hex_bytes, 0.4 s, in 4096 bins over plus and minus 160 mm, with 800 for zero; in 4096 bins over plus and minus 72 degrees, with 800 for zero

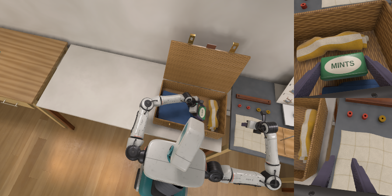R 737 1197 381, 8 94 34, 97 0 -24, 44. L 478 1323 519, 64 76 -16, -24 0 -97, 109. Base. Camera 1412, 3 90 44, 100 -3 0

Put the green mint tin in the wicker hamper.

7DA85C7F980182B7FFB4677C7FB96F8008008002EC800800800
